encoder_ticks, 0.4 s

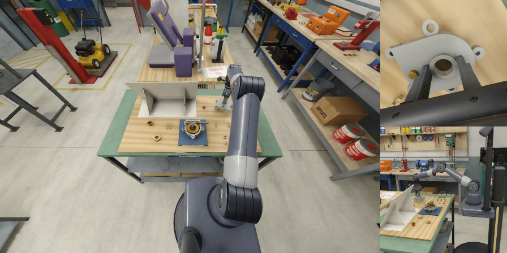R joints 9 67 37 0 76 -72, 696 -98 84, 0 0 -100, 90 -45 0, 42. Torso joints 539. Base. Head 0 54. Camera 15 153 714, 58 0 -81, 0 -100 0
2148,2814,2470,2051,2908,1224,42,539,0,0,2048,2049,2666

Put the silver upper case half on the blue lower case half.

2102,2684,2671,2048,2840,1632,32,539,0,0,2048,2049,2666
